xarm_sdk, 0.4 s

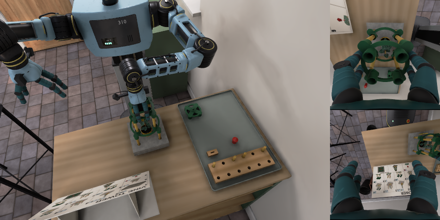R 443 -251 446, 0 0 -100, 0 100 0, 112, tips 19 -66 131, 19 66 131, -19 66 131, -19 -66 131. L 422 51 245, 0 0 -100, -99 -13 0, 89, tips 19 54 132, 19 -52 132, -19 -56 131, -19 57 131. Base. Camera 960 114 951, -59 4 -81, 16 99 -6
right.set_servo_cartesian([443.0, -250.9, 445.6, -180.0, -0.1, -180.0])
right.set_gripper_position(850)
right.move_thumb(18.6, -65.9, 131.1)
right.move_index(18.6, 65.8, 131.2)
right.move_middle(-18.6, 65.7, 131.2)
right.move_ring(-18.6, -65.7, 131.2)
left.set_servo_cartesian([421.9, 51.3, 245.4, 179.9, 0.2, -82.7])
left.set_gripper_position(681)
left.move_thumb(18.9, 53.5, 132.3)
left.move_index(18.6, -52.1, 132.3)
left.move_middle(-18.6, -55.8, 131.5)
left.move_ring(-18.6, 57.3, 131.2)
base.move(0.0, 0.0, 0.0)

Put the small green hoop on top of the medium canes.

right.set_servo_cartesian([443.1, -250.8, 445.5, -180.0, -0.1, -180.0])
right.move_thumb(18.6, -65.8, 131.2)
right.move_index(18.6, 65.7, 131.2)
left.set_servo_cartesian([423.6, 47.5, 234.8, 180.2, -1.6, -83.2])
left.set_gripper_position(567)
left.move_thumb(18.6, 47.2, 133.2)
left.move_index(19.6, -41.1, 133.3)
left.move_middle(-17.6, -38.8, 133.5)
left.move_ring(-17.6, 38.2, 134.0)
base.move(0.0, -0.1, 0.0)
